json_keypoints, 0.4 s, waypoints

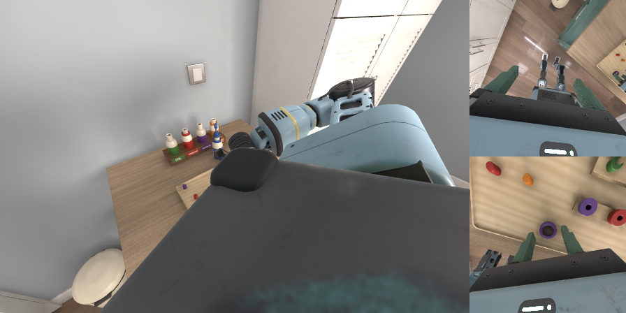R 276 -387 928, 14 2 -99, 10 -99 0, 52. L 340 132 1274, 0 0 -100, 0 -100 0, 110. Base. Head -60 42. Camera 90 -72 1421, 37 -64 -67, -87 -50 0
{"right": {"points": [259.0, -389.0, 1046.6, 272.0, -351.0, 928.0, 279.4, -422.4, 927.6]}, "left": {"points": [340.5, 131.9, 1394.1, 340.5, 66.9, 1274.1, 340.4, 196.9, 1274.1]}, "base": [0.0, 0.0, 0.000], "head": [-1.049, 0.732]}

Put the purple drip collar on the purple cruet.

{"right": {"points": [259.4, -389.1, 1024.4, 272.4, -351.1, 905.7, 279.2, -422.5, 905.3]}, "left": {"points": [341.0, 131.9, 1394.4, 341.0, 66.7, 1274.5, 340.9, 196.7, 1274.4]}, "base": [0.0, 0.1, 0.000]}
